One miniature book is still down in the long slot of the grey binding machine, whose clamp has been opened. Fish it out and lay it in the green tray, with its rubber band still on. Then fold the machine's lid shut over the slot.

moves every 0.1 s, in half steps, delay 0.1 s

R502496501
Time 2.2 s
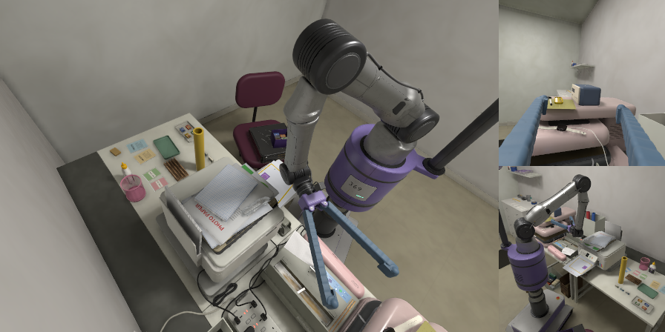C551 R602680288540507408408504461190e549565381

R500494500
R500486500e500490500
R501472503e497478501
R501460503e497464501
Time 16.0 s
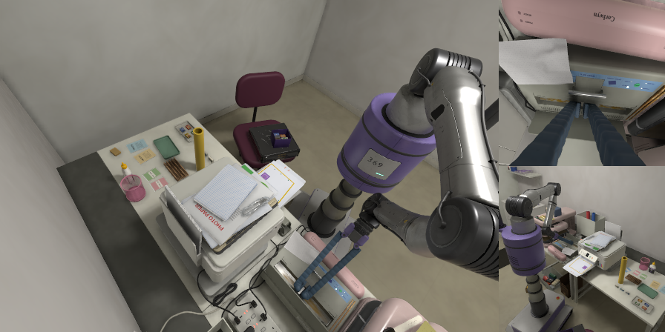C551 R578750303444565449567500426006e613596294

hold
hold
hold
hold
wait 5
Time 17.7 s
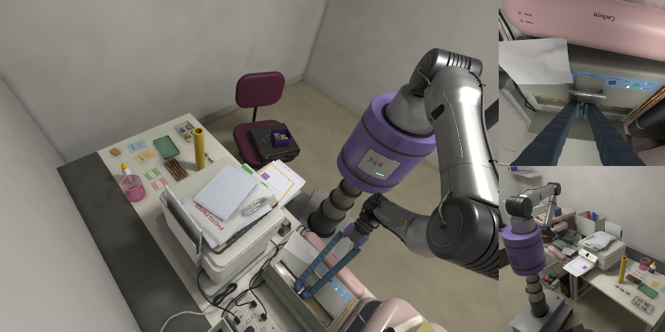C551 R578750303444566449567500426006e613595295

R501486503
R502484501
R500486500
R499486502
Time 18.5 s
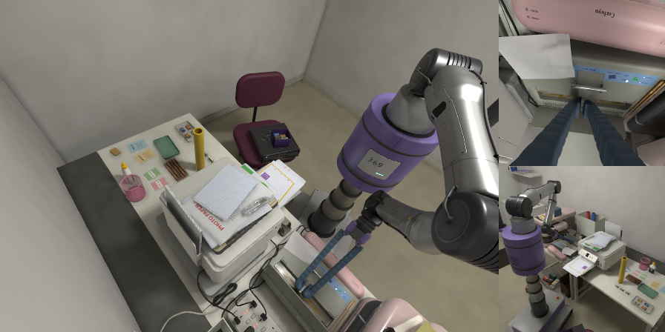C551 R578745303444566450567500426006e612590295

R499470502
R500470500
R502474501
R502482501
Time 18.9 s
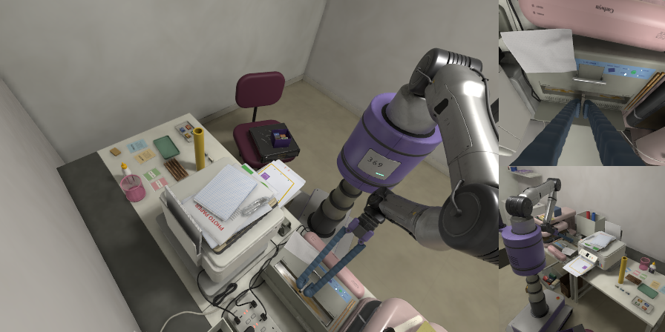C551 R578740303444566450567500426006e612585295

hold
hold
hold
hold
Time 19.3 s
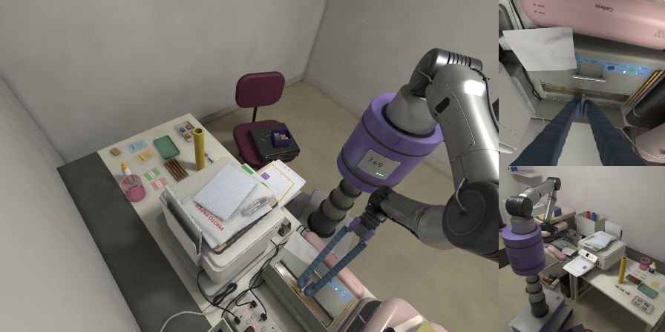C551 R578739303444566450567500426006e612583295

hold
R501494503
hold
hold
hold
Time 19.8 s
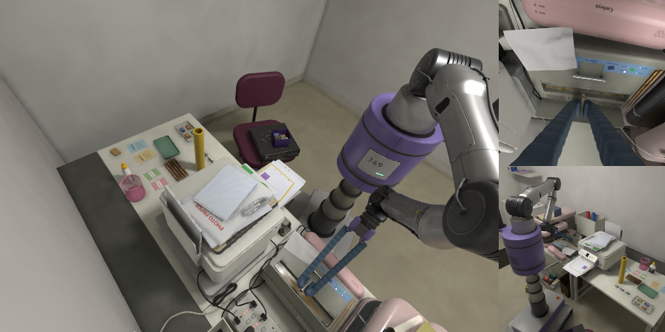C551 R578738303444566449567500426006e612583295

R498484504504500497500
R493470505506502492500
R489458508508502489500
R486450509511500488500
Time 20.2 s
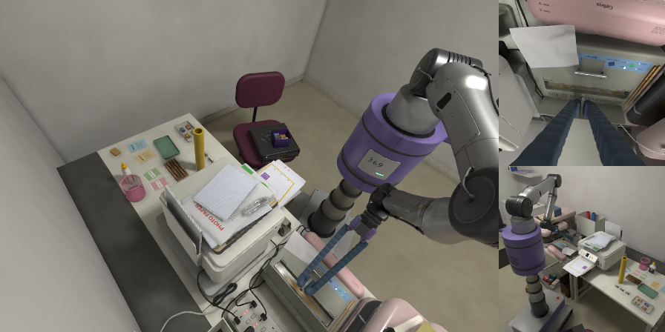C551 R576733304447570453567500425006e608570298

R483444507511500488500
R479438509511500488500
R476436508509500487500
R469432504508502489500
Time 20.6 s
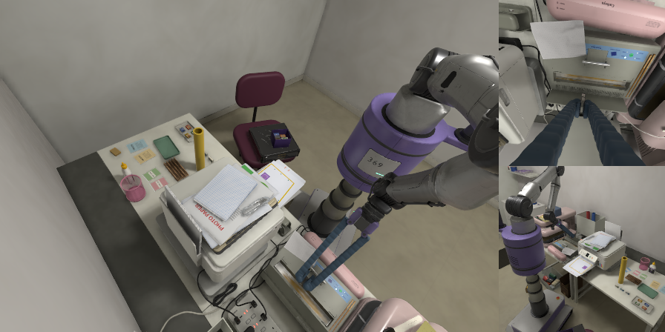C551 R572721305453578458567500425006e600540311

R457426500506502489500
R449420498502502492500
R438416497501502494500
R435414495503502495500
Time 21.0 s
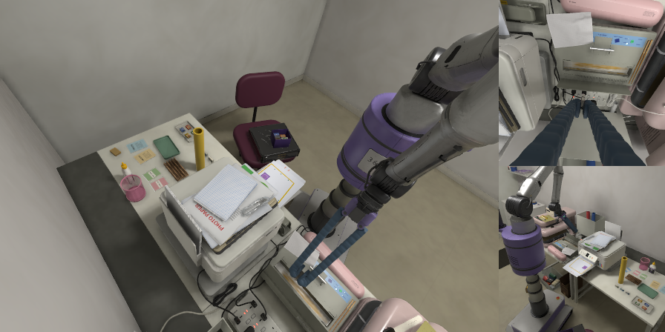C551 R561705305457581460565498424006e595512332

R433412499
R430414504501500498500
R427422518503500499500
R424430533504500500500
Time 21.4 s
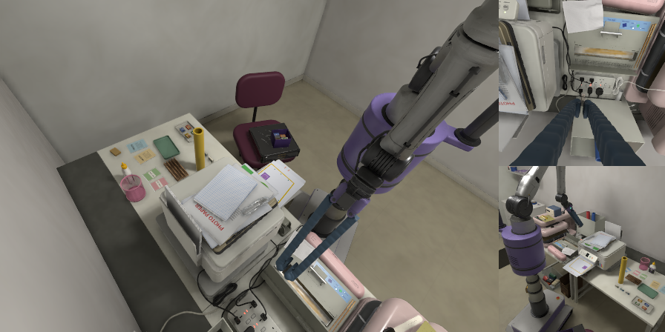C551 R545687306459583462565498424006e595491353

R423440548506502501500
R423450561506502501500
R427462570507502504500
R429472580507502504500
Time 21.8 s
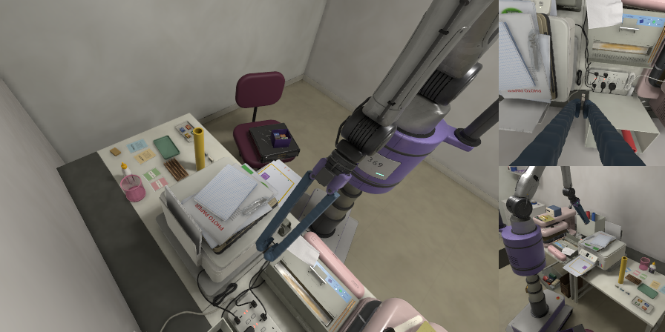C551 R529677318459585466565501424006e593482371

R433480585507504504500
R436486588510504503500
R438492592510504503500
R440494593507506504500
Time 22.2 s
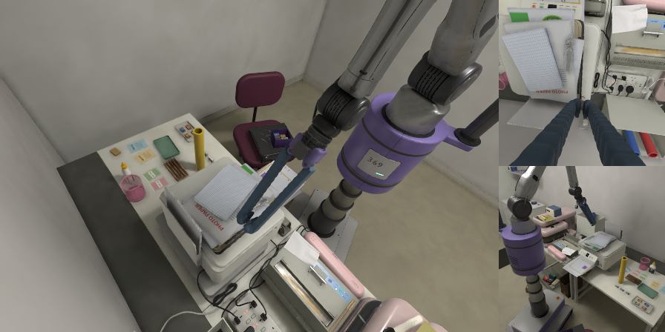C551 R515674337458586471564506423006e587480384

R441496596507506504500
R442498594509506505500
R443498592509506505500
R442498594509504505500
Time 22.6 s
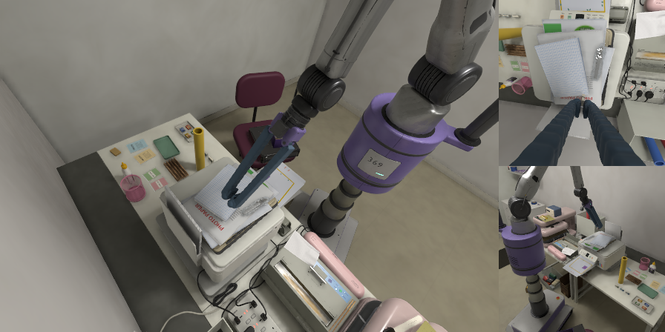C551 R502674357455586476561510422006e581480396

R441496596509504505500
R442496594509504505500
R443496592509504505500
R442496594509504505500
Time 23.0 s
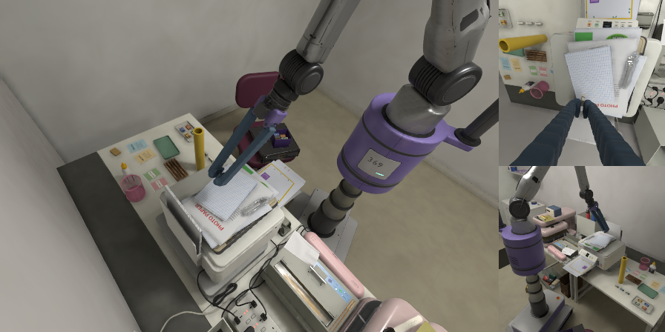C551 R489674377453586481560515421006e576481407

R441496596509504505500
R442496594509504505500
R439496595511502506500
R439496595511502506500
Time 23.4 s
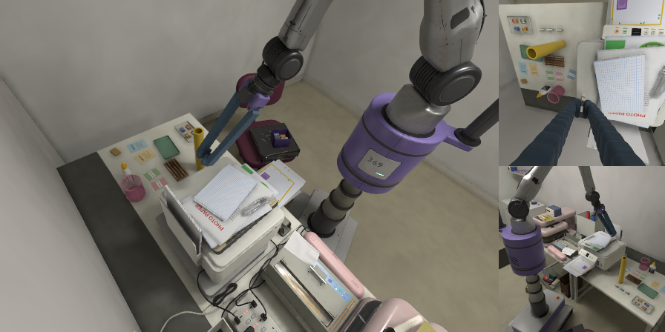C551 R476674398451586487559521422006e571484417

R442496594511502506500
R442496594510500507500
R442498594510500507500
R441500596511500506500
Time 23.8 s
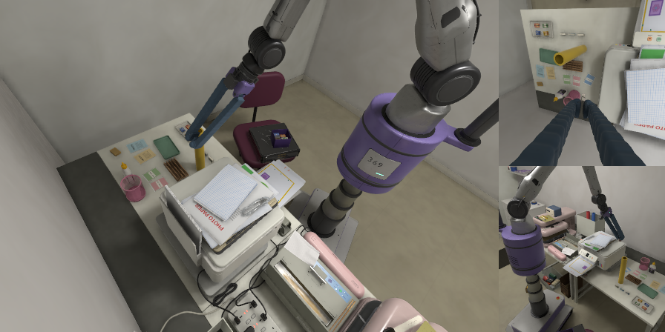C551 R464675418448585492558528424006e567487428

R440504593511500506500
R440510593511498506500
R440516593511496506500
R442524589510496507500
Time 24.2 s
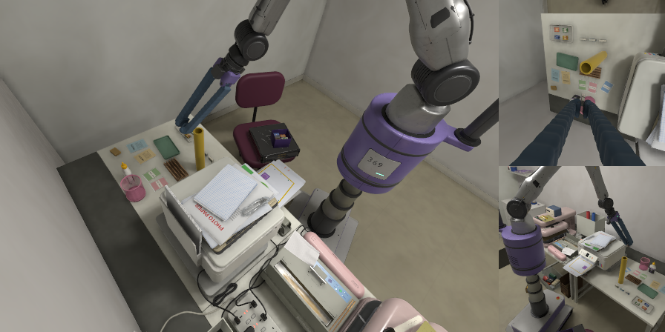C551 R451678438446584496559535427006e561494438

R441532587510496507500
R443540583510496507500
R445550580510494507500
R447556576509492509500
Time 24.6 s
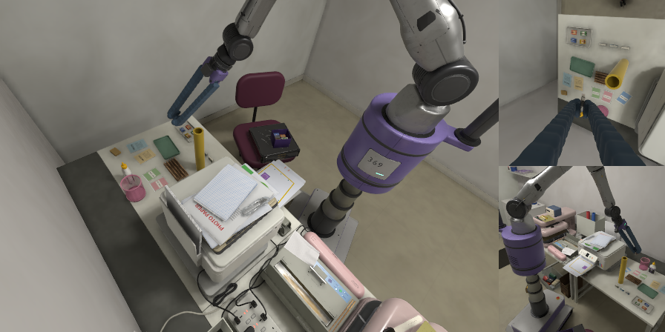C551 R440686454444583499561540431006e554502446

R450564571507492508500
R452570565507492508500
R456576558506492510500
R459580553505492512500
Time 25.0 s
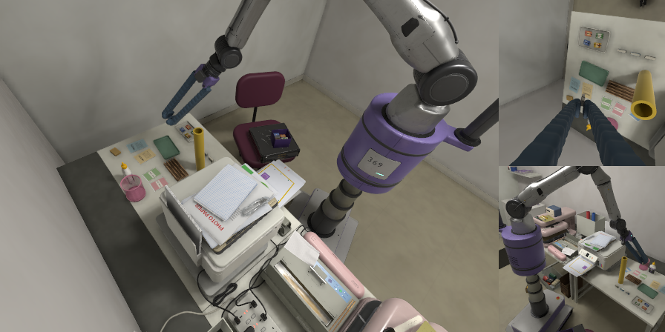C551 R428703470439580498564547439006e543524460

R461586549503492511500
R463590546503492511500
R464592540504490513500
R467592537504490513500
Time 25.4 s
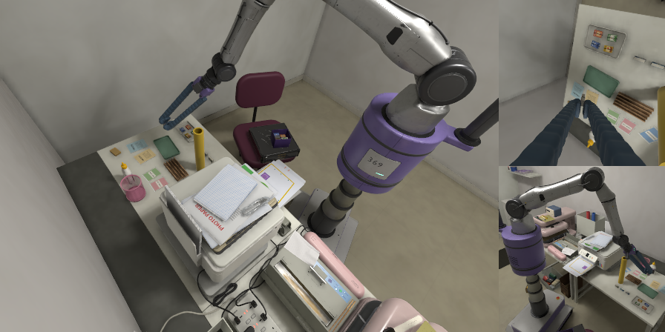C551 R420723480434575495565553445006e536546470

R468588535503492515500
R472578533502494514500
R479558523502494513500
R487538516
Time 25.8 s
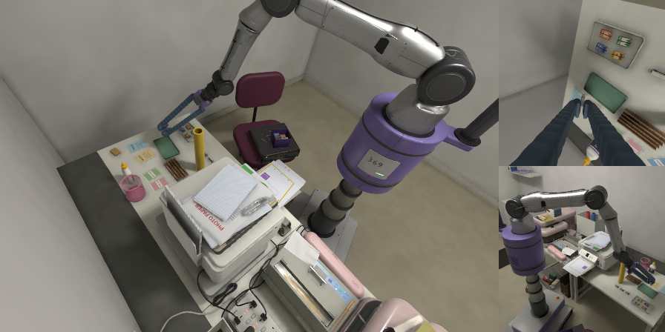C551 R414740487429570492563559449006e533568479

R495516506
R498502499501500503500
hold
R502498501
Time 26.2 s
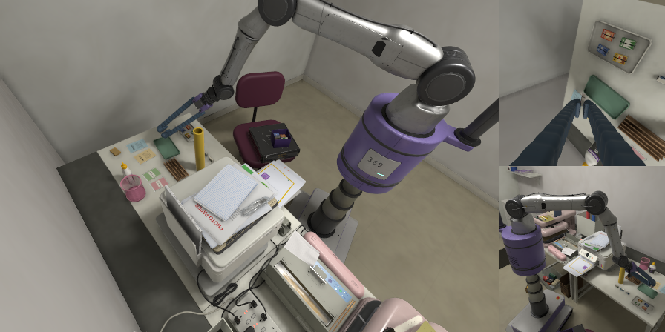C551 R413742488427568492562560450006e533572480

R500500500
R501512498
R501526498
R504544497
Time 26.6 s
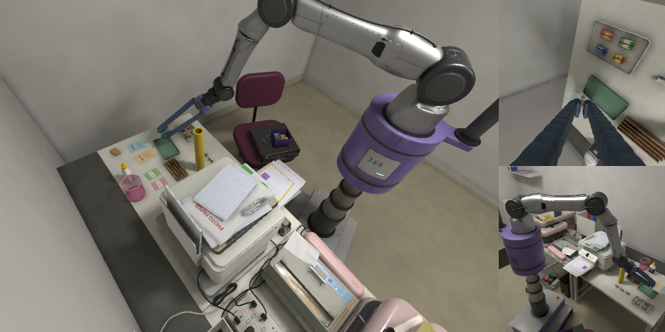C551 R413745488428569492562560450006e532574480

R504556497
R502550496
R502540496
R501528498
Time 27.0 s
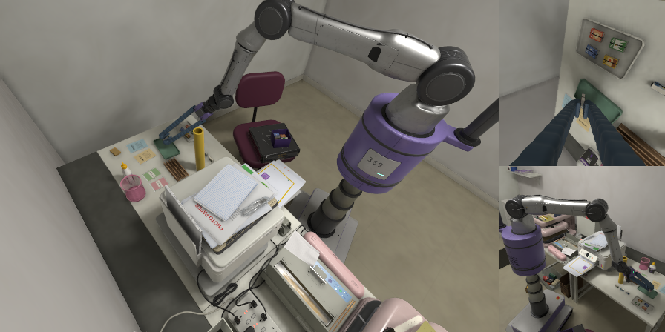C551 R414756487428569492562560450006e531585480

R502522501
R499516502
R500512500
R501506498
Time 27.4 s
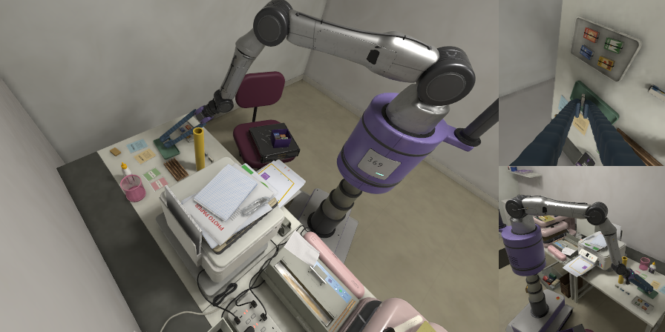C551 R414761487428568492562560450006e531588480

hold
R502496501
hold
R500498500500500500507
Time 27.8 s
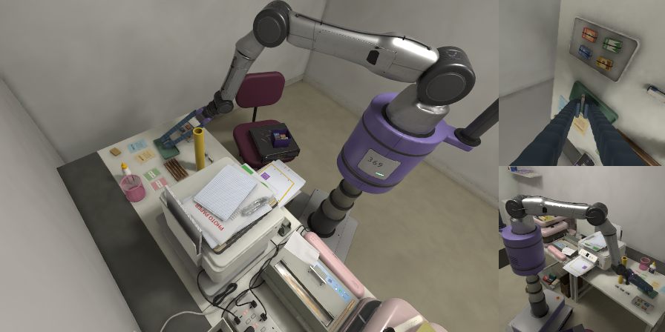C551 R414761487427568492562560450006e531589480

R500498500
hold
hold
hold
R506494497
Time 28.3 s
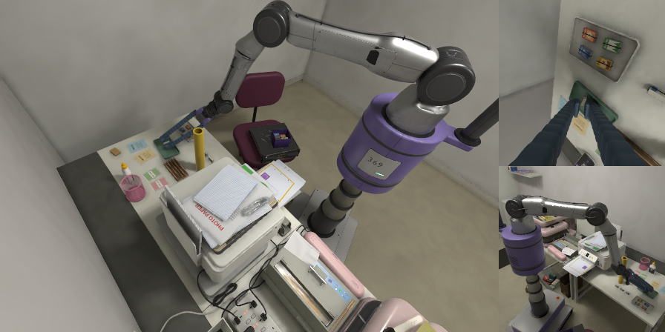C551 R414761487427568492562560450014e531589480

R511490492500500500507
R512490490
R512492490
R510496494
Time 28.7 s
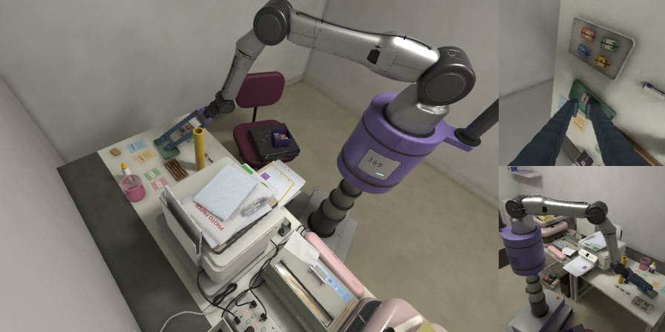C551 R416760485427568492562560450021e531587479

hold
hold
hold
hold
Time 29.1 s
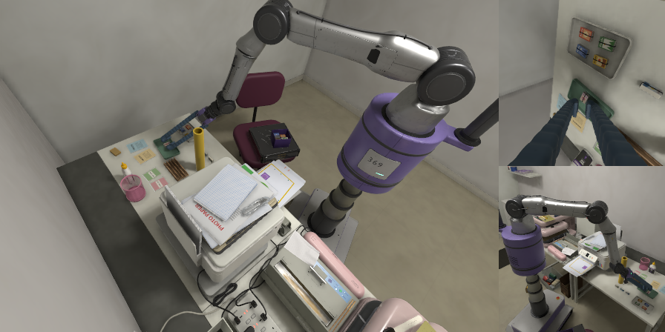C551 R417760485427568492562560450021e531586479

R500480500
R501458498
R505432496500502496500
R506414492500504491500
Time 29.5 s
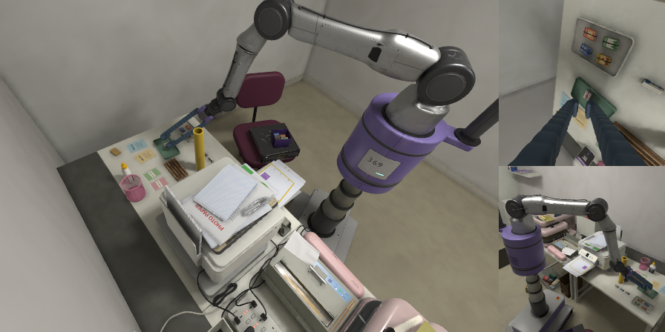C551 R417752484428569493562560450021e531578478

R511400488503506486500
R515392483502508483503
R517388480503510481500
R519390481503512481500
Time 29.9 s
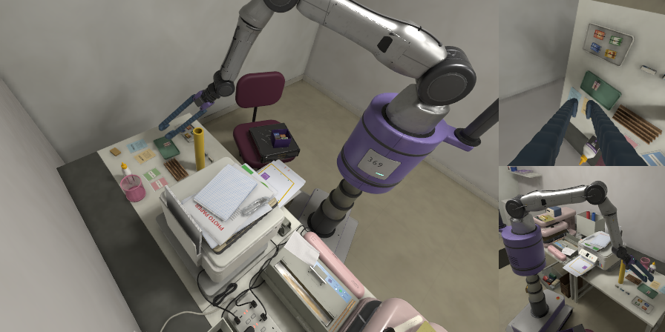C551 R420730481435576498565555447024e533552469

R520388479502512483500
R523390478501512485500
R524394472501512485500
R531398462500512487503
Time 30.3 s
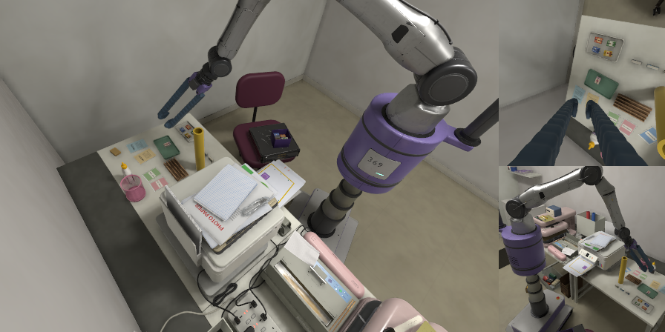C551 R424707476443582505565549442024e540528458

R539404451498512487500
R547414441494512490504
R554430431493512492500
R561442421490510493500
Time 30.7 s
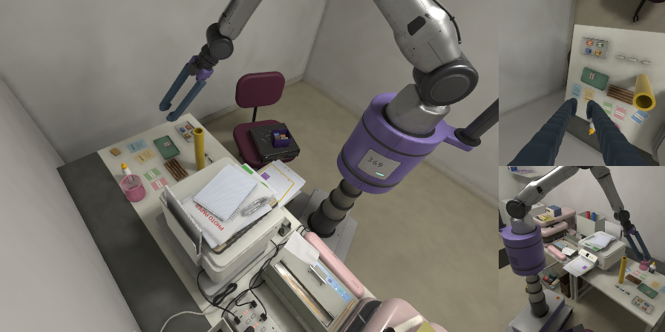C551 R433688465448585507562543435028e550509447

R566454413490508493500
R568464409489508494500
R569476407488506496500
R573484403488504496503
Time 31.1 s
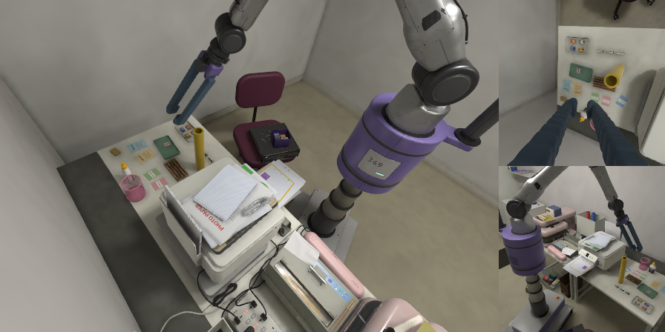C551 R444679449451587504560537429028e556499440

R574490401488504496500
R572496400488504496500
R572500400488502498500
R571502402489502499500
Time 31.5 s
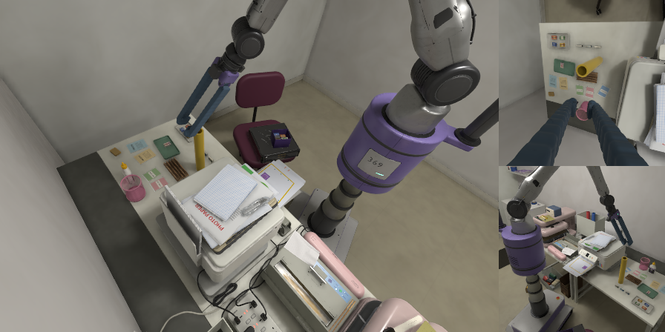C551 R461676427452588498557530424031e565489429

R571498402490502497500
R570498401488500496503
R567496402488498498500
R567496406488498498500
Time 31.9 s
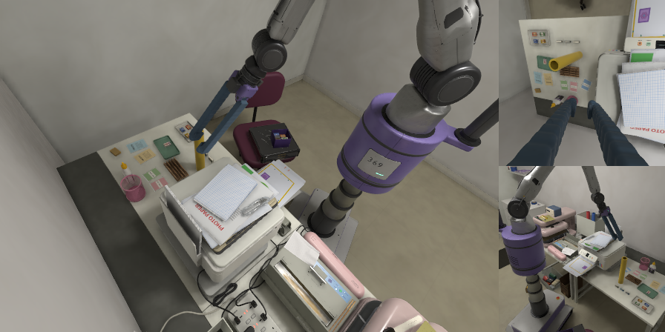C551 R475676407452588493556525421034e571484419

R568494405488498496500
R565494405488498496500
R564494407490498497500
R566494408489496499500
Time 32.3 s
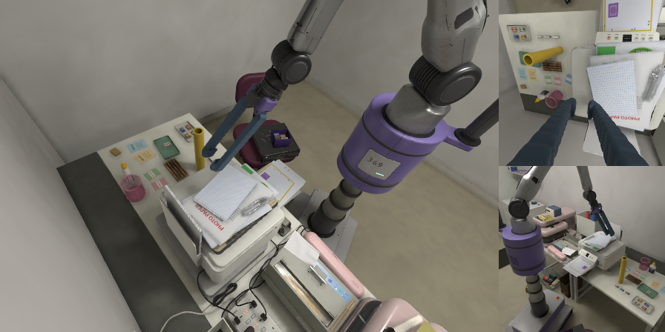C551 R490675387453587487557519420034e577481409

R566494408489496499503
R566494408489496499500
R566494408490496497500
R566494408490494497500
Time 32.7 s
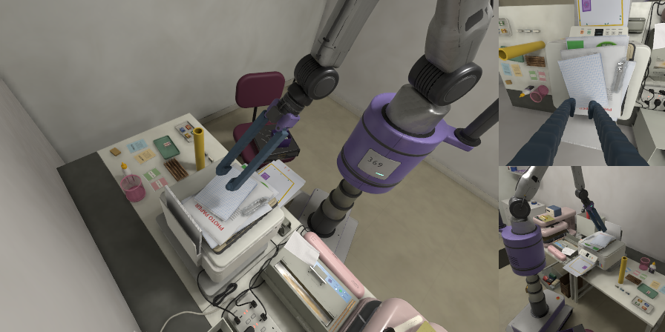C551 R504674367453586482558514420037e583478398

R566492408489492499500
R566494408489492499500
R566496408489494499500
R565502410489494499503
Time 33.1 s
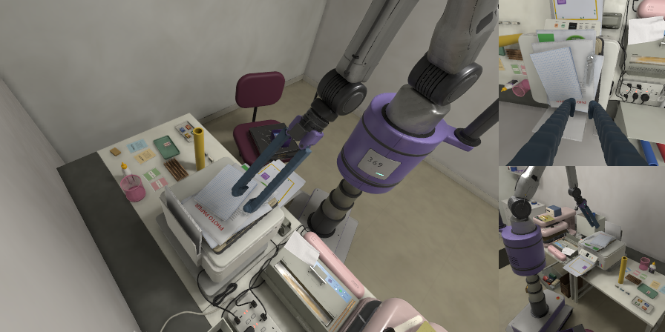C551 R519673347454585475561510421037e589478386

R565508410492492498500
R566516413492492498500
R565526414490494497500
R564536416490494497500
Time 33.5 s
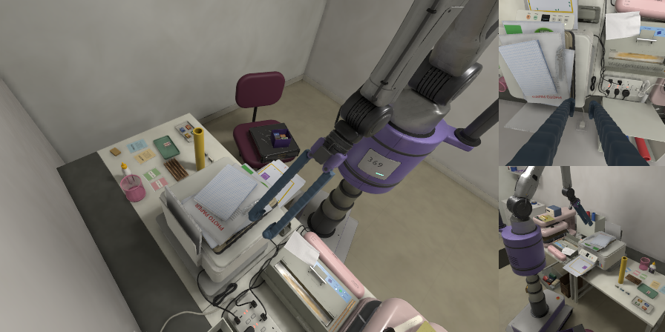C551 R533677328455584469564506423040e593481371

R561546421493494496500
R561554426495494497503
R557562430495496497500
R553570437495498497503
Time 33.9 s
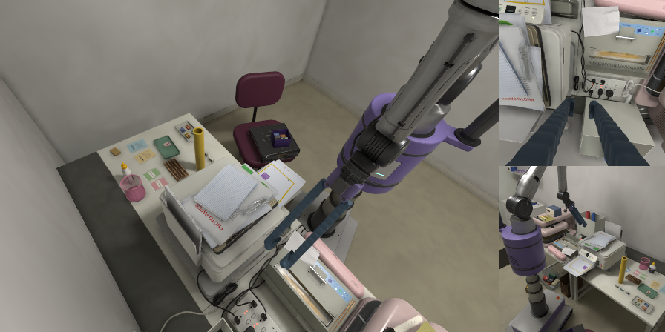C551 R545687313457584466566503425043e594489357

R550578443
R547582448496496498500
R544586451
R541588456
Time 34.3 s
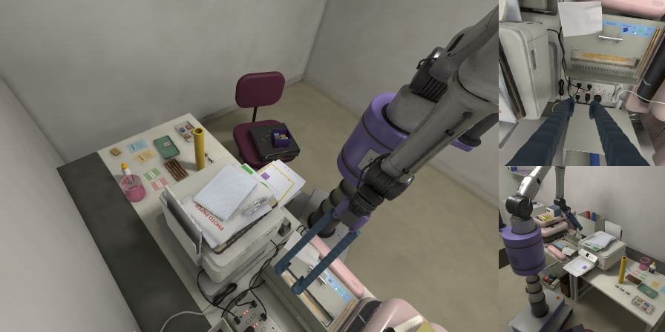C551 R556708299458583464567501426044e596511332

R541586460496498500500
R536578462495498502503
R526558473
R518536482
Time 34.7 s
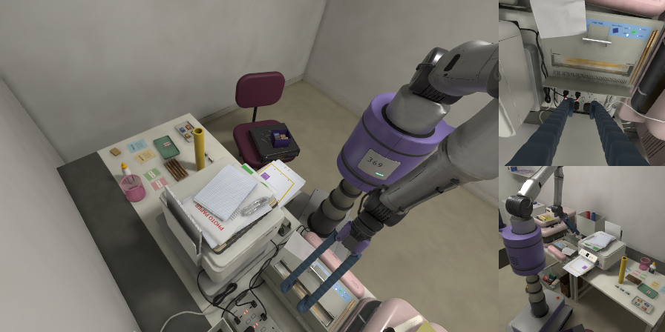C551 R563724292458582462567500426047e598527319

R511516492
hold
hold
hold
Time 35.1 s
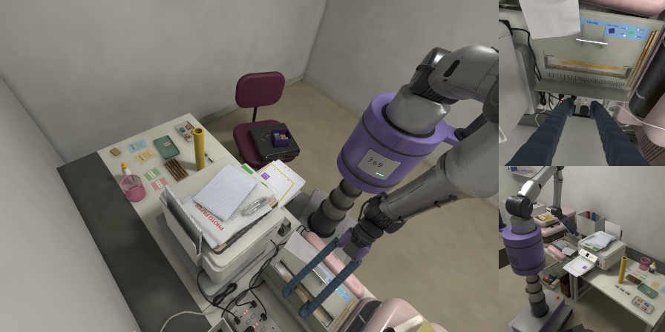C551 R564728290458582462567500426047e599534315

hold
hold
R510510507
R517522515
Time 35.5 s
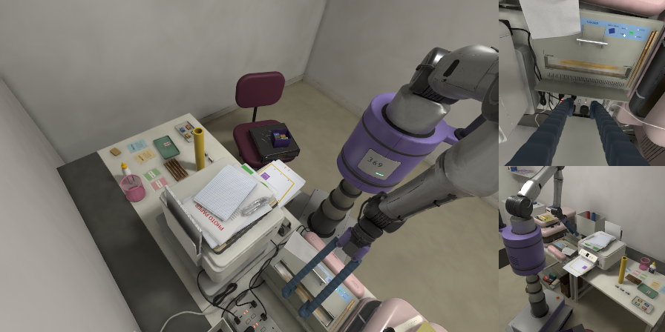C551 R565729290458582462567500426047e599535314

R523526521
R527524526
R532522530
R532524530
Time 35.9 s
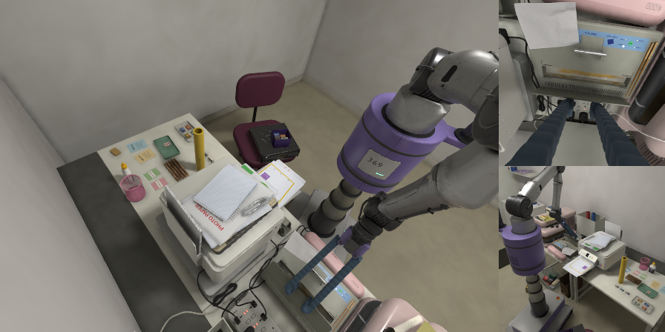C551 R570734295458582461567500426047e600543310

R528526528
R527528526
R521526520
R515524515
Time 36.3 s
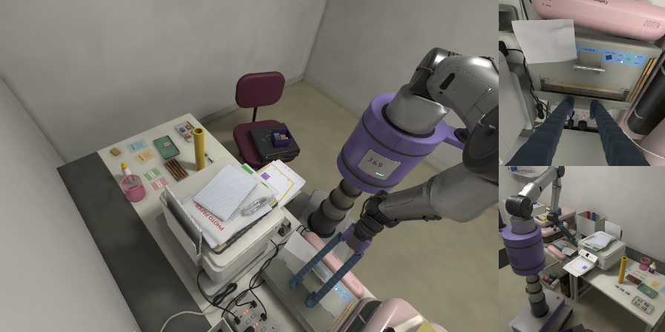C551 R575740300458582461567500426047e602552306

R511520510
R506516505
R504508505500500500497
hold
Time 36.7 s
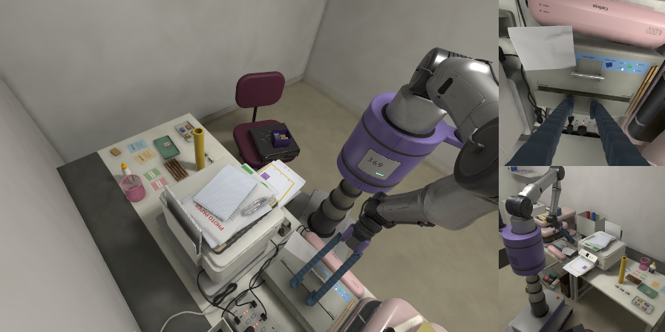C551 R577744301458582461567500426046e602558304

R502498501500500500500
hold
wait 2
R503482504500500500509
R506464505500500500525
